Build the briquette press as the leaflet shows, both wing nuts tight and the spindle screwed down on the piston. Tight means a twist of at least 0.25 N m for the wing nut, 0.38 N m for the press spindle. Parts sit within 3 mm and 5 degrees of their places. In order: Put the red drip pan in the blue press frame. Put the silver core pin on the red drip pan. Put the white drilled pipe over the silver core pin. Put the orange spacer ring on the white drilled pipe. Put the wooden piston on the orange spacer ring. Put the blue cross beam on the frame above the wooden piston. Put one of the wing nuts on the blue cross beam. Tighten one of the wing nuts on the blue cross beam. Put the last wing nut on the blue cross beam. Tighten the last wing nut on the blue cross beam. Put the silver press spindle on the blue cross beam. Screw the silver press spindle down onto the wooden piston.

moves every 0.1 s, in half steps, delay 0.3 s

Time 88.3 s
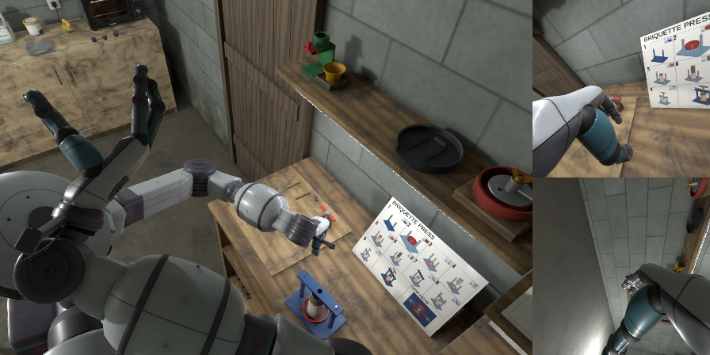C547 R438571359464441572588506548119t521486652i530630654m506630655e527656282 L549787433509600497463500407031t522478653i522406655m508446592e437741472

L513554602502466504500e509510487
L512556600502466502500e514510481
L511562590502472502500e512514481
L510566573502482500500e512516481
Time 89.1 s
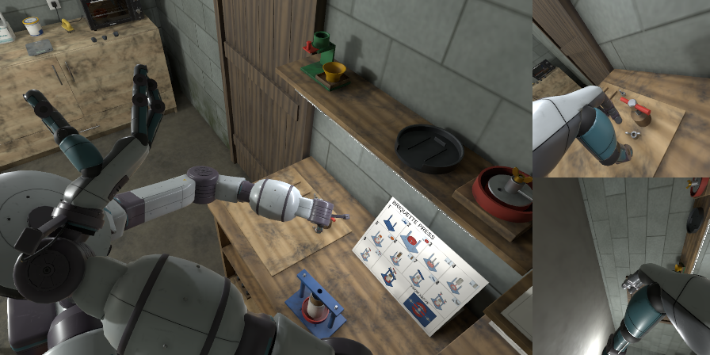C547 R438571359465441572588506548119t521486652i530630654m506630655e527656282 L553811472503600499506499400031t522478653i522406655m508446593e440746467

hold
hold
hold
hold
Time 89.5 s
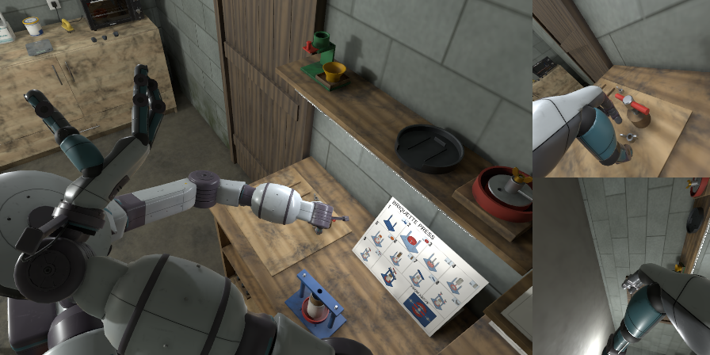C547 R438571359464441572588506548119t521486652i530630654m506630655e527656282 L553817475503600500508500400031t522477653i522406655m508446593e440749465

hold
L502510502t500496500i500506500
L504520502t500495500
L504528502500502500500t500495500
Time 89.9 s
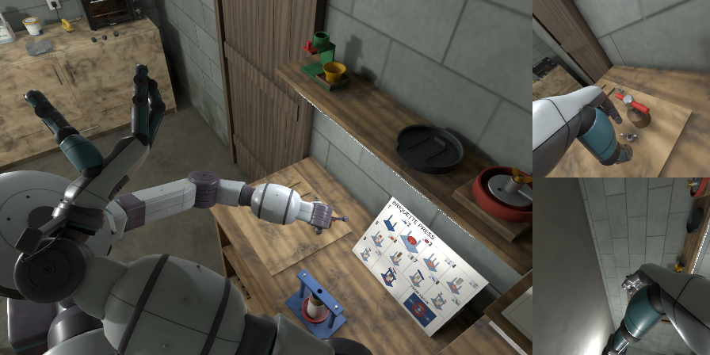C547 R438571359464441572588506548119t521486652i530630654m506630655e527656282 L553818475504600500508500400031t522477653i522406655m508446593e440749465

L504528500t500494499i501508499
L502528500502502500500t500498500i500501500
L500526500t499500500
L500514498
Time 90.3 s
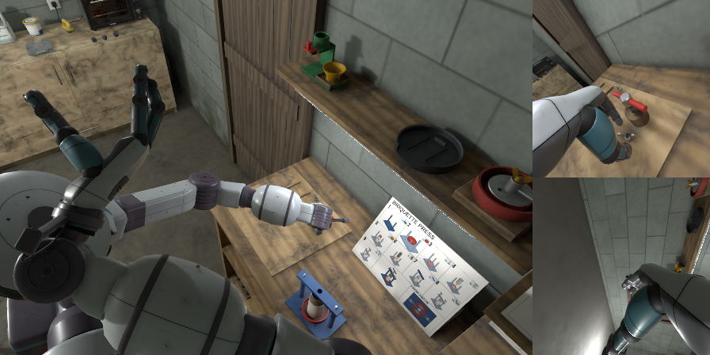C547 R438571359464441572588506548119t521486652i530630654m506630655e527656282 L554821475504600500508500400024t522473653i522412655m508446592e440750464

L500504500
hold
Li499500499
hold
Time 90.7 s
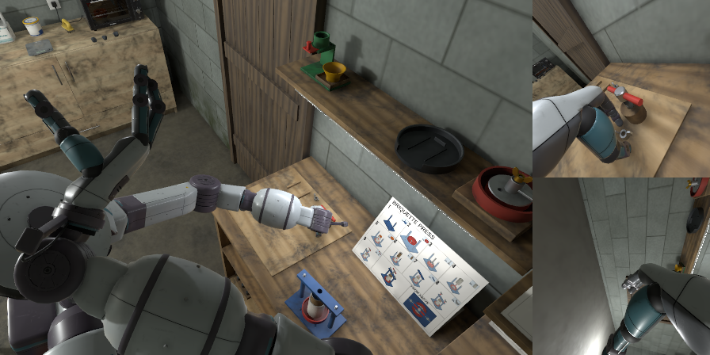C547 R438571359464441572588506548119t521486652i530630654m506630655e527656282 L554825475503600501507501400021t521471653i523414655m508446593e441752463

Lt500496500i500505500
Lt500495500i500504500
L500502500t500495500i500504500
Lt500495500i501506500
Lt500495500
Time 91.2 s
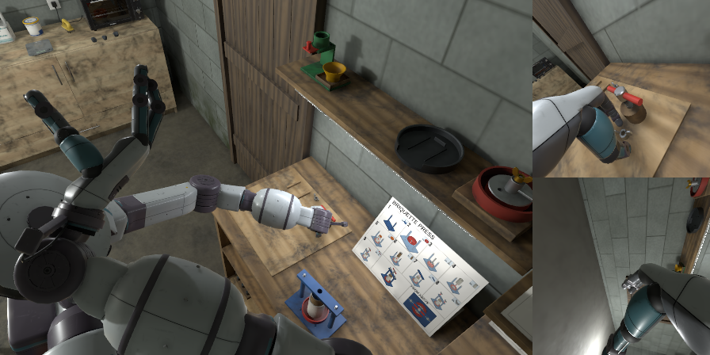C547 R438571359464441572588506548119t521486652i530630654m506630655e527656282 L554825475504600501507501400019t521470653i522415655m508446593e441752463

Lt500495500i500505500
Lt500495500i500506500
Lt500495500i501506500
Lt500495500i501507500
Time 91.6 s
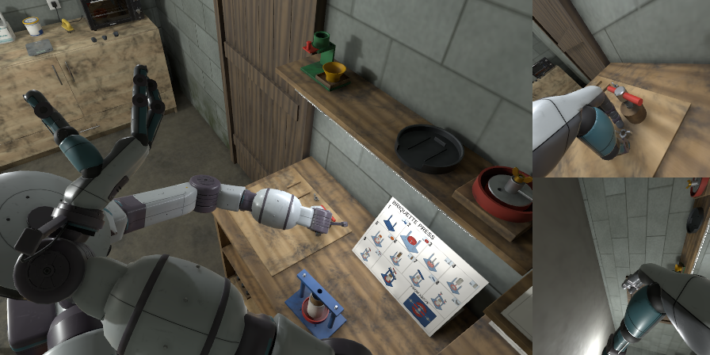C547 R438571359464441572588506548119t521486652i530630654m506630655e527656282 L554825475504600501507501400011t521464653i523420655m508446593e441752463

Lt500495500i501508500
Lt500499499i501504499
Lt500496498i501507497m500500499
Lt501491497i502510496m501500496
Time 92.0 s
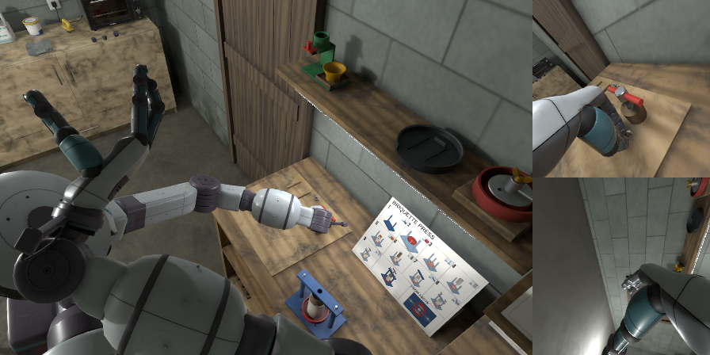C547 R438571359464441572588506548119t521486652i530630654m506630655e527656282 L554825475504600501507501400004t521460654i524424656m508446593e441752463

Lt501488497i502512496
Lm500500496
L500500498m500500496
L500484498m500500496
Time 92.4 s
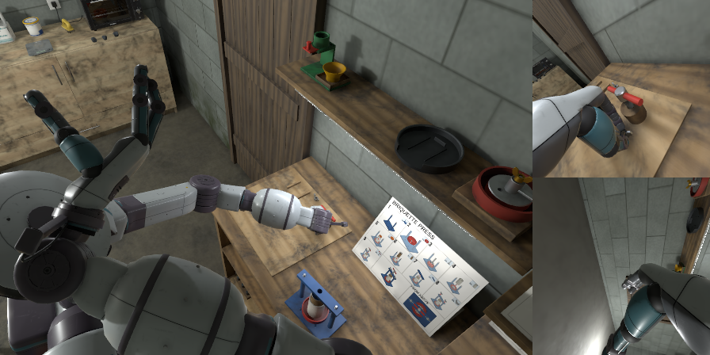C547 R438571359464441572588506548119t521486652i530630654m506630655e527656282 L554825475504600501507501400002t521459653i524427655m509446590e441752463

L501464492500502500500m500500496e501480512
L501444468500504500500e503476512
L501438438500508500500m500500496e505480507
L499444411500512502500e508490501
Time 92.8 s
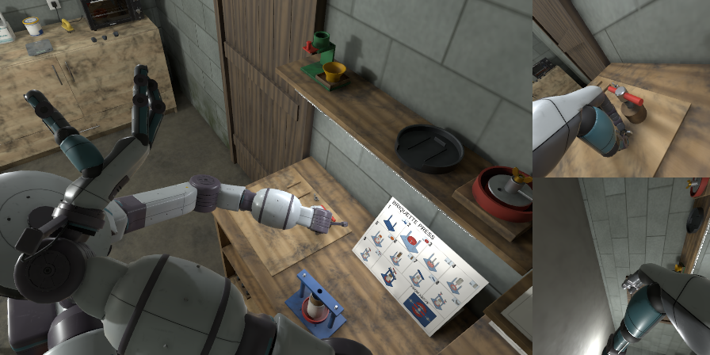C547 R438571359464441572588506548119t521486652i530630654m506630655e527656282 L554825475503600501507501400002t521459653i524427655m509446586e441752463

L502446402500518502500e510490499
L503450396500522502500m500499498e513490495
L503450396500522500500e515488494
L501452396500522500500e517488490
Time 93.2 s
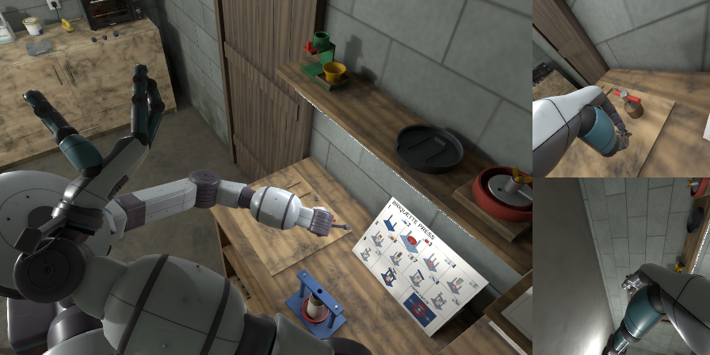C547 R438571359464441572588505548119t521486652i530630654m506630655e527656282 L554813465504600501502501400002t521458653i524427655m509446581e441748465

L499452393498522502500e522490486
L501450394498524502500e524488482
L503450394498524502500e526486479
L503452394500522500500e529486475
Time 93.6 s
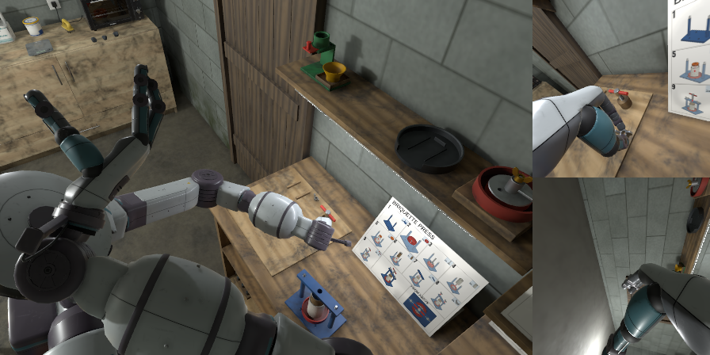C547 R438571359464441572588506548119t521486652i530630654m506630655e527656282 L554802441504600501485502401002t521458653i524427655m509445579e444746464

L501452394500522500500e533486473
L501452396500522502500e533486471
L503450396498524502500e535484470
L503448396498522500500e536480466
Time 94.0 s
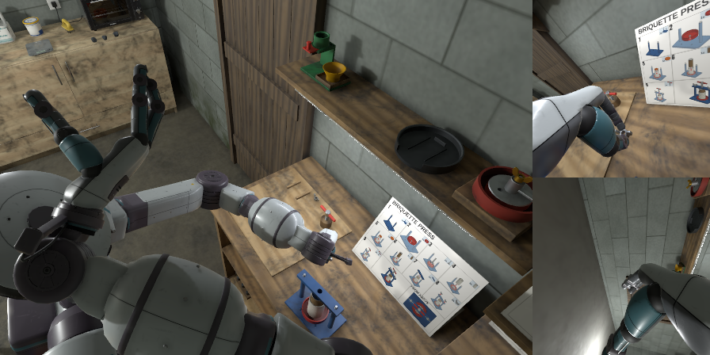C547 R438571359464441572588505548119t521486652i530630654m506630655e527656282 L555793422504600500471502404002t521458653i524427655m509445579e449743460

L499452395498522500500e540462468
L501452394500522500500t502489497i501511497e547426473
L503454396500522500500e549416471
L501468398498516502500e548428463
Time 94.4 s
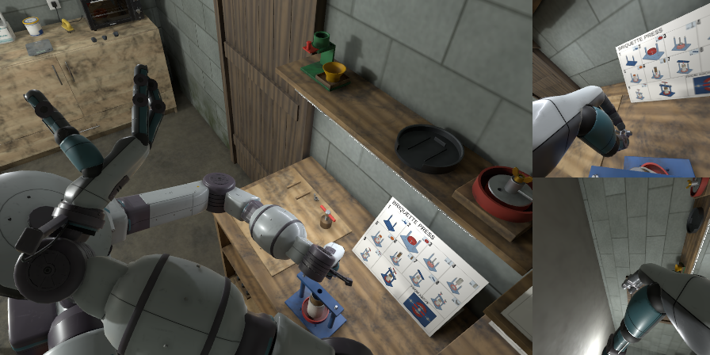C547 R438571359464441572588506548119t521486652i530630654m506630655e527656282 L555784401504600500456501410002t521458653i524427655m509445579e456740454

L500484405498512502500e543448456
L503506438e528476467
L501524470e510502481
L501528494
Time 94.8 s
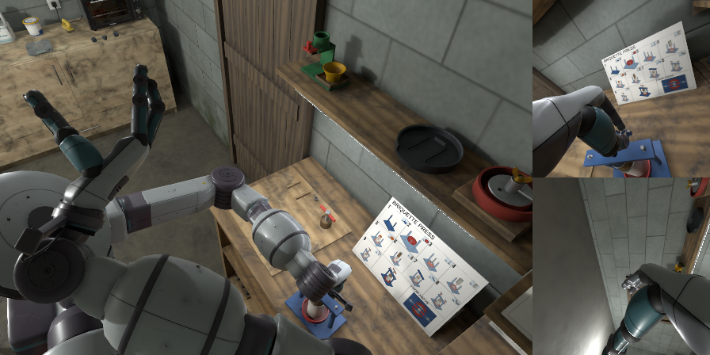C547 R438571359464441572588505548119t521486652i530630654m506630655e527656282 L556775380504600499444502417002t522458653i524426655m509445579e466726447

L500512500
L500502502
hold
hold
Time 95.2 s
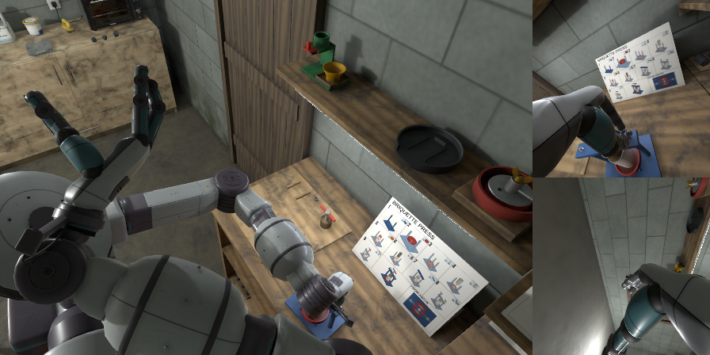C547 R438571359464441572588506548119t521486652i530630654m506630655e527656282 L556778371504600499442501419002t522458653i524426655m509445579e469724442

hold
hold
L500502502
L500508502
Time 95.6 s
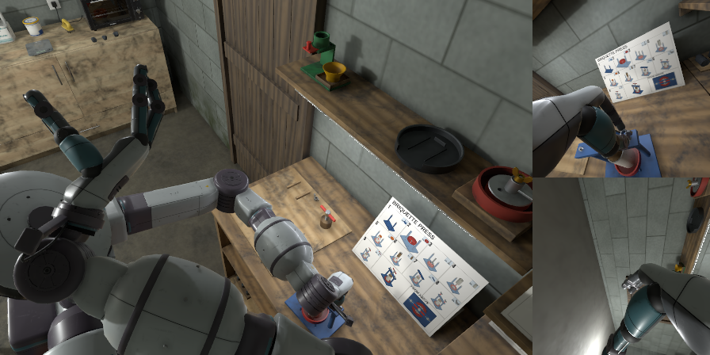C547 R438571359464441572588505548119t521486652i530630654m506630655e527656282 L556778371504600499442501419002t522458653i524426655m509445579e469724442

L500512500
L500512500
L500512500
L498512500
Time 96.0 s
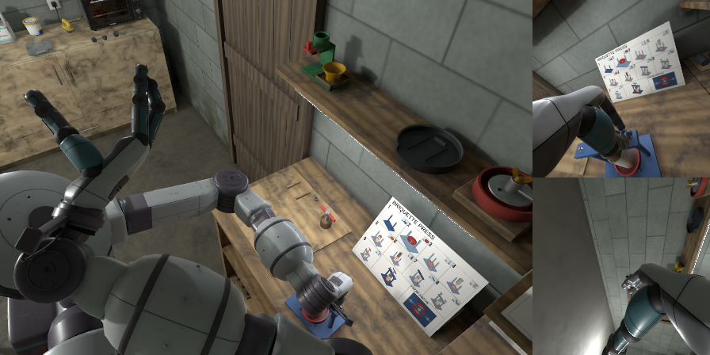C547 R438571359464441572588506548119t521486652i530630654m506630655e527656282 L556779371504600498442501419002t522458653i524426655m509445579e469725442

L498510500500508500500
L500504500500524500500
L500502502500536500500
L500502502500540500500e480486538
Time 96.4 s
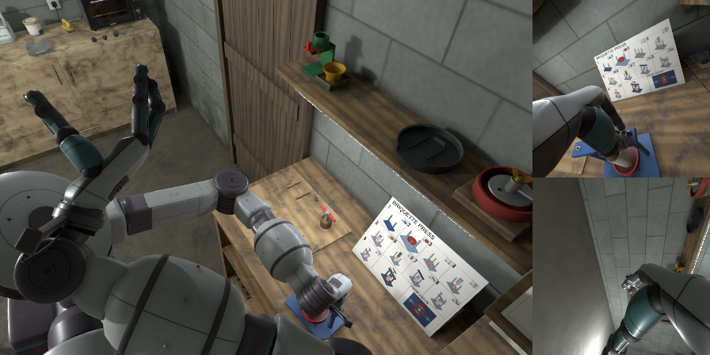C547 R438571359464441572588506548119t521486652i530630654m506630655e527656282 L556781371504600499442501419002t522459653i524427655m509445579e469726442

L500502502500540500500
L500502500498540500500
L500502500498532500500
L500502500498518500500
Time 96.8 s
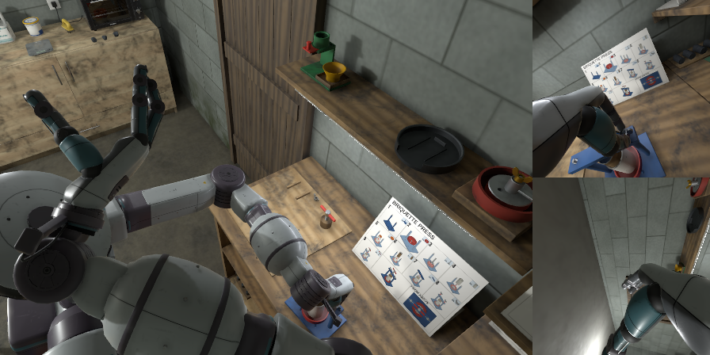C547 R438571359464441572588506548119t521486652i530630654m506630655e527656282 L556782371503600499426502432002t524459653i524427655m509445579e466725447

hold
hold
Lt498492498i501508498
Lt499497499i500503499
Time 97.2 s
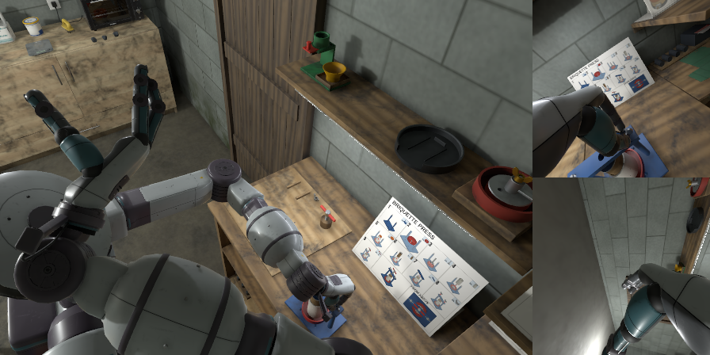C547 R438571359464441572588506548119t521486652i530630654m506630655e527656282 L556782372503600498414501449002t524458653i524426655m509445579e463723453

Lt500501500i500499500
hold
Lt500501500
Lt500501500i500499500
Lt500503500i500497500
Lt499507500i499492499m500500502
Lt499509500i499490499m500503505
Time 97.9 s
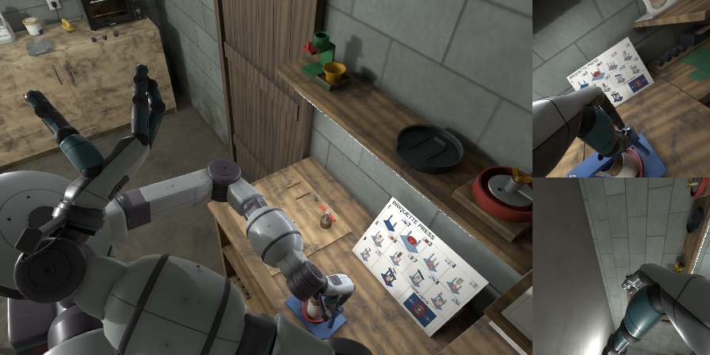C547 R438571359464441572588506548119t521486652i530630654m506630655e527656282 L556782371503600497414501450005t524460653i524424656m509445579e462724453

Lt499511500i499490499m500501508
Lt499511500i499491500m500500508
Lt499508500i499493500m500499508
Lt499504500
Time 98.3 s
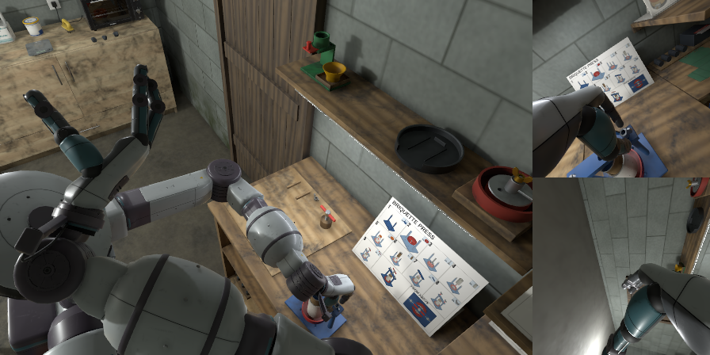C547 R438571359464441572588506548119t521486652i530630654m506630655e527656282 L556782371503600497414501450014t523466653i523417655m509446581e462724453

hold
hold
Lm500500501
hold
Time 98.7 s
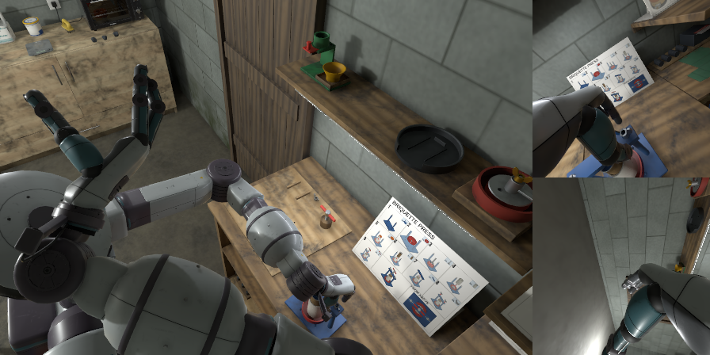C547 R438571359464441572588506548119t521486652i530630654m506630655e527656282 L556782371503600497414501449030t521477653i522407655m509446592e462724453

hold
L500498500
hold
L500496500
L500496498504500504500
L499492492505500507500e516482486
L498494482506502505500
L495498473502504502500
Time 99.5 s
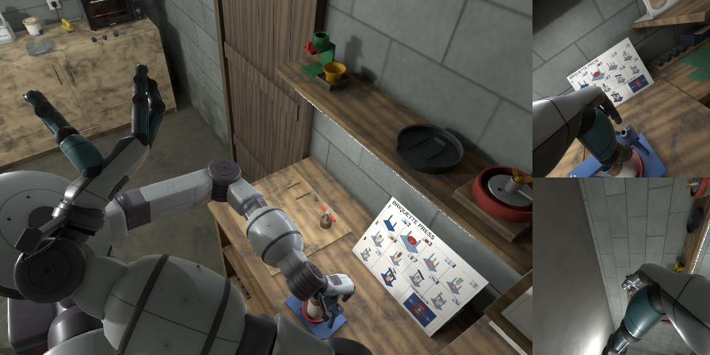C547 R438571359464441572588506548119t521486652i530630654m506630655e527656282 L556781371503600497414501450030t521477653i522407655m509446593e462723453

L489500467500508500500
L482498464500510500500
L467500470500512500500
L454500479500514500500e490498515
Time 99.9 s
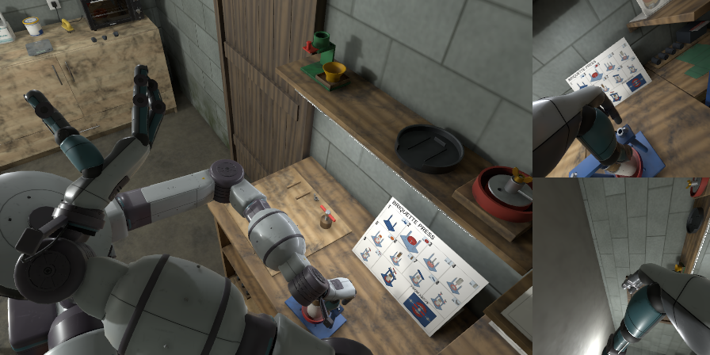C547 R438571359464441572588506548119t521486652i530630654m506630655e527656282 L555781367500600500413500451030t521477653i522407655m509446593e465721450

L447500504500514500500e476494536
L451500525500514500500e467494547
L469502547500514502500i500505500e460496554
L492502557500514502500e460494552
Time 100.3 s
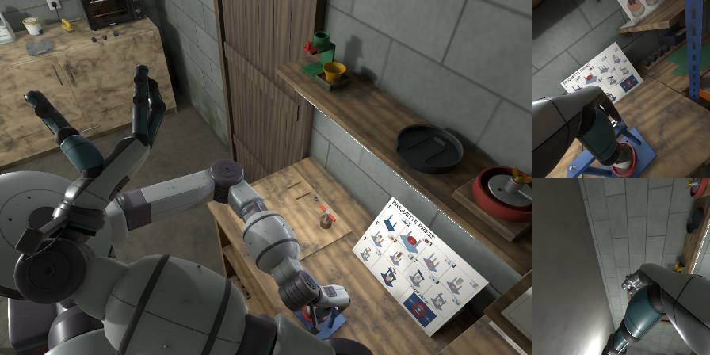C547 R438571359464441572588506548119t521486652i530630654m506630655e527656282 L549780362501600500409501459032t521477653i522403655m509446593e465722450

L520502554500514502500i499502500e470492537
L542502539498514502500i498499500e486492519
L551502511498514502500i498497500e504494496
L548504485500514500500i498495500e516498482
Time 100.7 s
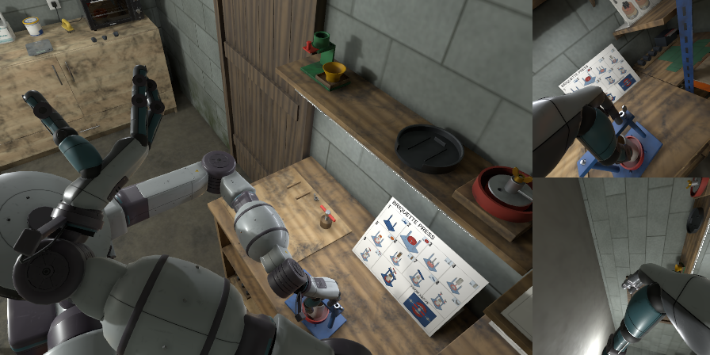C547 R438571359464441572588505548119t521486652i530630654m506630655e527656282 L543780369500600501405501468029t521477653i523409655m509446593e458721460

L530502463500514500500e521500474
L507502452500514500500i498495500e516502478
L476500457498514500500e505504494
L457500473498514498500e491502513
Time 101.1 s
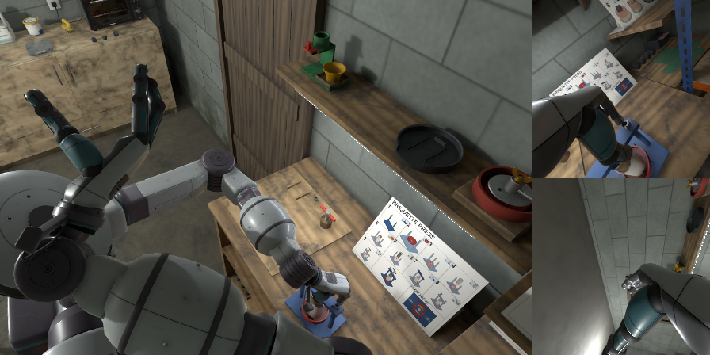C547 R438571359464441572588506548119t521486652i530630654m506630655e527656282 L552781372500600500402500479029t521477653i522409655m509446593e457719461

L447500502500516498500
L451500527500516500500i500505500
L471500547500514502500i500507499
L496502560500514502500i500507499
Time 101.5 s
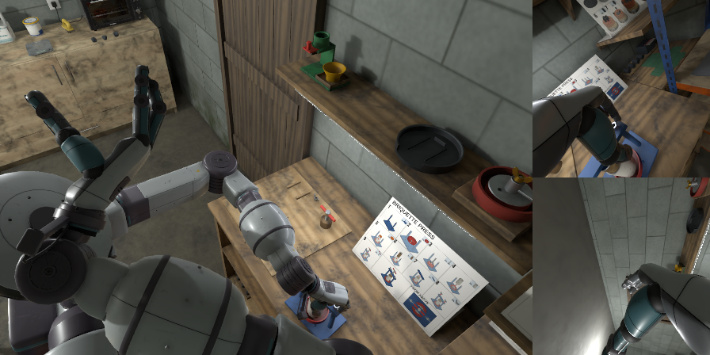C547 R439571359464441572588506548119t521486652i530630654m506630655e527656282 L549781365500600500401500487033t521477653i521401655m509446593e459719459

L525502553500514500500i500505499e473488529
L544502539498512500500
L553502510498512502500i499499500
L550504487500514502500i498496501
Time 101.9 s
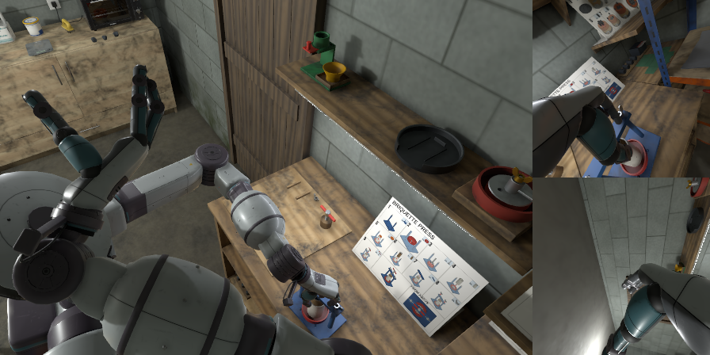C547 R438571359464441572588505548119t521486652i530630654m506630655e527656282 L543781373500600501400500500029t521477653i522409654m509446593e451719467

L530502463500514500500i498494501
L507502454500514500500i498494501
L478500457500514500500i498496500e507498493
L459500473500516500500e493494509
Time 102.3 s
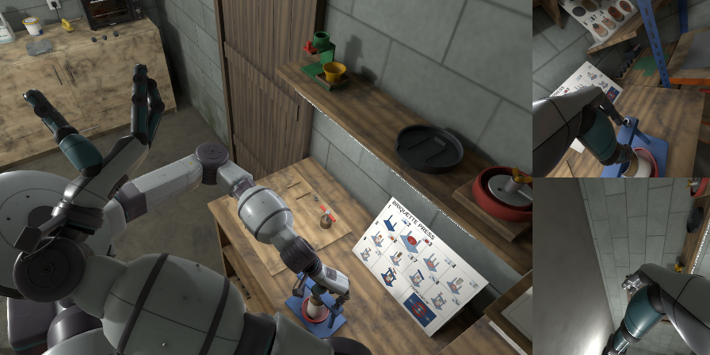C547 R438571359464441572588506548119t521486652i530630654m506630655e527656282 L552781374500600500400500509028t521477653i522411654m509446593e452717467

L450498501500516500500i499501500e473494529
L453500527498514500500i500504500e461496542
L473500547498514500500
L496502558500514500500i500507499
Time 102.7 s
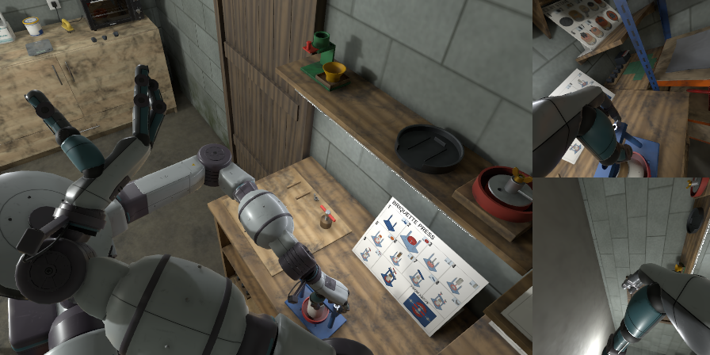C547 R438571359464441572588506548119t521486652i530630654m506630655e527656282 L548781367500600500402500519032t521477653i521402655m509446593e454717465

L527500553500514502500i500506499
L546500537500514502500i499504499
L555504508500514502500
L552504483500514500500i499498500
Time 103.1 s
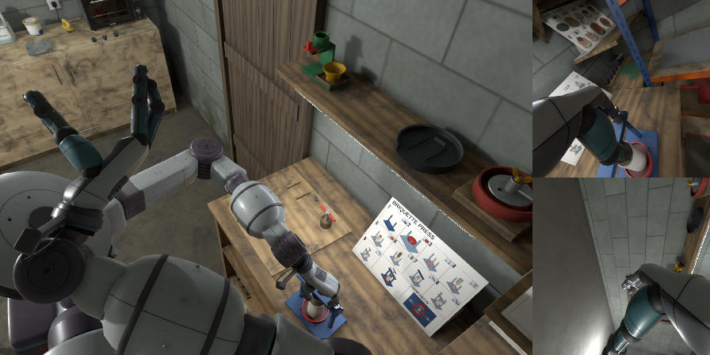C547 R438571359464441572588505548119t521486652i530630654m506630655e527656282 L543781376501600500404501530030t521477653i522408655m509446593e446716473

L532504463500514500500i498495501e531496469
L507504452500514500500i498493501e525496474
L478500457500514500500i498494501e509496491
L457502471500514500500i499497500e493502507
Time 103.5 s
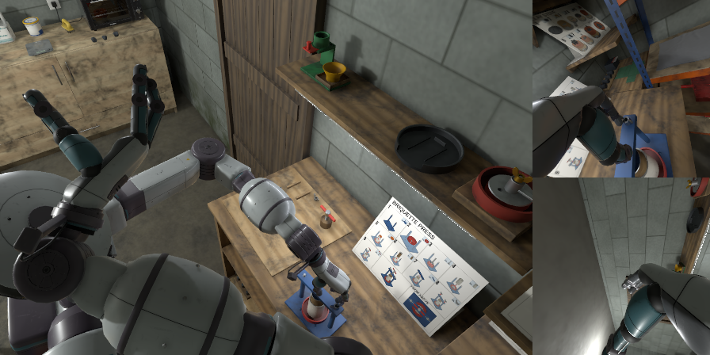C547 R438571359464441572588506548119t521486652i530630654m506630655e527656282 L553781377500600500408500539027t521477653i522413654m509446593e449715471

L450500501500514500500e475500526
L455500527500516500500e464496534
L477500550498516500500i500504500
L500500556498516502500i500506500
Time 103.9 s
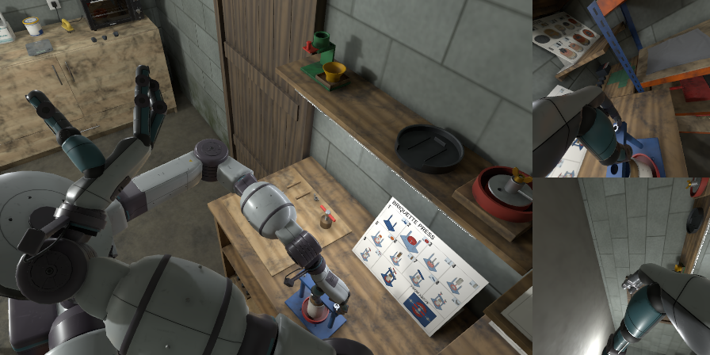C547 R439571359464441572588506548119t521486652i530630654m506630655e527656282 L549782370500600500412500548032t521477653i521402655m509446593e451715469

L529502549500514502500i500507499
L549502533500514502500i500506499
L558502506500514502500
L552502483500512500500e538500466
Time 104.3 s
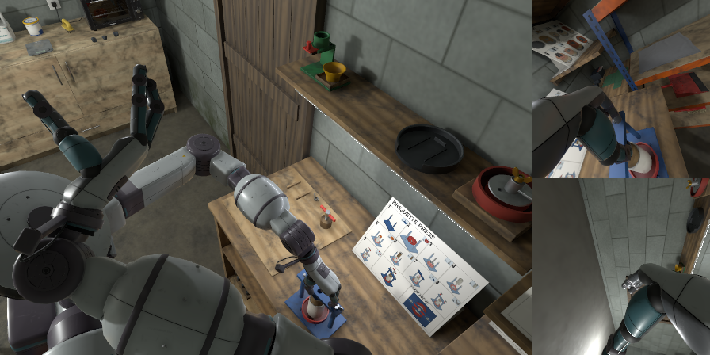C547 R438571359464441572588505548119t521486652i530630654m506630655e527656282 L544782377501600500417501556032t521477653i521403655m509446593e444714475

L534502465500512500500i499497500
L516502463500510500500i498494501
L499502468500508500500i498493501
L490502477500506500500i498493501
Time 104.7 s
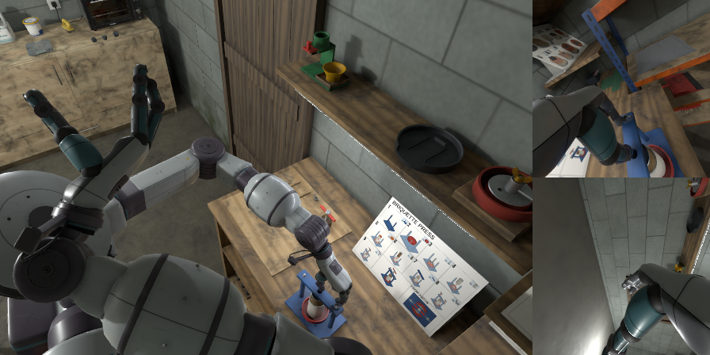C547 R438571359464441572588506548119t521486652i530630654m506630655e527656282 L554782379500600500424500565027t521477653i522413654m509446593e448715471

L491500487
hold
L498500496
hold
